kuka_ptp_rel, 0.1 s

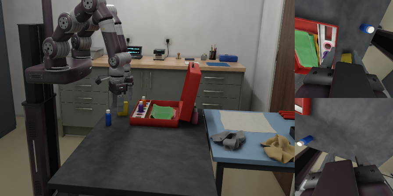R joints 19 39 6 117 1 18 -54, 394 -306 170, -1 1 -100, 56 -83 -1, 61. L joints -37 43 14 100 -1 22 -54, 381 -49 143, 1 0 -100, -100 2 -1, 54. Torso joints 808. Base. Camera 668 -1562 586, -10 96 -28, 99 11 1

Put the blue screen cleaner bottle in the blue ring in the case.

L: PTP_REL {A1 -2.69, A2 -0.15, A3 0.09, A4 0.08, A5 -1.03, A6 0.05, A7 3.68}
L: GRIP(57.2)
